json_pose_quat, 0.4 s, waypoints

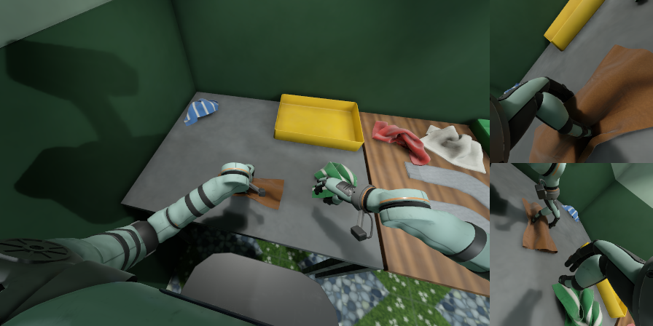R 393 -136 891, 13 12 -98, 70 70 18, 18, tips 13 24 104, 18 55 105, 3 54 105. L 445 102 793, -1 0 -100, -100 0 1, 46, tips 13 1 104, 18 -58 106, 4 -58 106. Base. Head 14 49. Camera 120 18 1381, 56 16 -81, 25 -97 -3
{"right": {"position": [0.393, -0.136, 0.891], "rotation": [0.035, 0.381, 0.920, 0.081], "gripper": 0.018, "thumb": [0.013, 0.024, 0.104], "index": [0.018, 0.055, 0.105], "middle": [0.003, 0.054, 0.105]}, "left": {"position": [0.445, 0.102, 0.793], "rotation": [0.004, 0.707, -0.707, -0.001], "gripper": 0.046, "thumb": [0.013, 0.001, 0.104], "index": [0.018, -0.058, 0.106], "middle": [0.004, -0.058, 0.106]}, "base": [0.000, 0.000, 0.000], "head": [0.250, 0.848]}

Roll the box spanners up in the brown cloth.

{"left": {"position": [0.445, 0.101, 0.797], "rotation": [0.003, 0.707, -0.707, 0.000], "gripper": 0.008, "thumb": [0.014, -0.025, 0.103], "index": [0.018, -0.044, 0.102], "middle": [0.004, -0.048, 0.103]}, "head": [0.248, 0.848]}
